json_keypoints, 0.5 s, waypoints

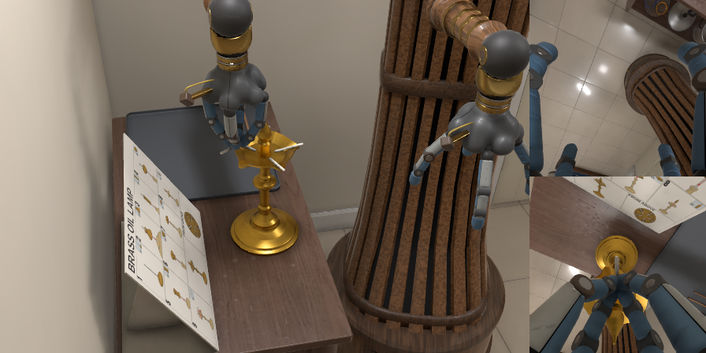R 479 -491 305, -1 1 -100, -100 -2 1, 0, tips 0 -8 179, 10 -1 179, -1 10 179, -11 1 179. L 533 -13 290, 0 0 -100, 0 -100 0, 195, tips 0 110 179, 110 0 179, 0 -110 179, -110 0 179. Base. Camera 1589 -261 1134, -76 -12 -63, -15 99 0
{"right": {"points": [480.4, -492.1, 425.0, 489.4, -490.8, 304.9, 469.4, -491.2, 305.1], "thumb": [0.0, -8.3, 178.7], "index": [9.7, -0.9, 178.9], "middle": [-0.8, 10.0, 179.0], "ring": [-11.2, 1.3, 179.0]}, "left": {"points": [533.5, -13.2, 409.7, 533.3, -120.6, 289.4, 533.3, 94.8, 290.0], "thumb": [0.0, 109.7, 178.9], "index": [109.8, 0.0, 178.8], "middle": [0.0, -109.8, 178.8], "ring": [-109.8, 0.0, 178.8]}, "base": [0.0, 0.0, 0.000]}

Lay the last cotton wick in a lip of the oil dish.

{"right": {"points": [472.0, -465.1, 399.6, 481.4, -463.4, 279.5, 461.6, -465.8, 279.6], "thumb": [0.0, 1.1, 173.2], "index": [-6.1, 0.1, 169.0], "middle": [0.0, -6.0, 169.1], "ring": [4.7, 0.0, 169.2]}, "left": {"points": [533.3, -12.9, 409.3, 533.2, -120.5, 289.2, 533.2, 94.9, 289.5]}}
